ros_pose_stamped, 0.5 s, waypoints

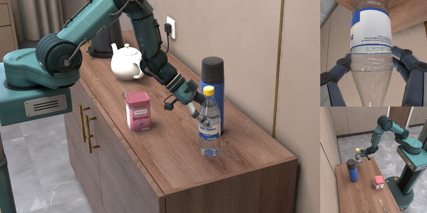R 534 -197 158, 56 -47 -68, 65 76 0, 54, tips 0 -37 122, 10 32 123, -10 30 123. Camera -95 -1437 899, 32 83 -45, 93 -38 -4
pose: {position: {x: 0.5344, y: -0.1965, z: 0.1577}, orientation: {x: 0.318, y: 0.860, z: -0.137, w: 0.375}}
gripper: {position: 0.0536}
thumb: {thumb_x: 0.0000, thumb_y: -0.0373, thumb_z: 0.1220}
index: {index_x: 0.0097, index_y: 0.0317, index_z: 0.1231}
middle: {middle_x: -0.0097, middle_y: 0.0296, middle_z: 0.1233}

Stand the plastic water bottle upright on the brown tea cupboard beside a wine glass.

pose: {position: {x: 0.4325, y: -0.1791, z: 0.1393}, orientation: {x: 0.377, y: 0.836, z: -0.164, w: 0.362}}
gripper: {position: 0.0388}
thumb: {thumb_x: 0.0000, thumb_y: -0.0115, thumb_z: 0.1163}
index: {index_x: 0.0097, index_y: 0.0089, index_z: 0.1179}
middle: {middle_x: -0.0097, middle_y: 0.0077, middle_z: 0.1180}
